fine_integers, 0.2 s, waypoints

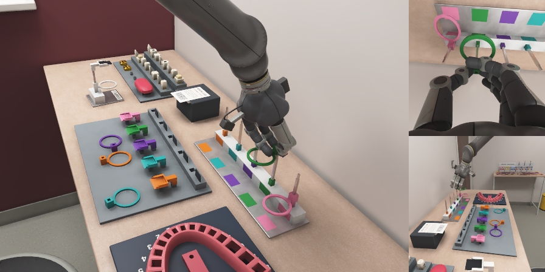R 830 143 1017, 38 20 -90, -54 84 -4, 9, tips 0 -19 177, 30 -12 158, 0 14 177, -30 24 178. Base. Camera 722 -516 1463, -8 83 -56, 99 12 4
82963,14325,101747,-7712,25932,1188,948,0,-1890,17709,3034,-1204,15776,0,1387,17653,-3034,2435,17798,0,0,0

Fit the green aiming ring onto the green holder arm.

83013,14166,100849,-7741,25897,1123,0,0,157,16829,3034,-1254,15808,0,-1018,16484,-3034,2464,17807,4,0,2
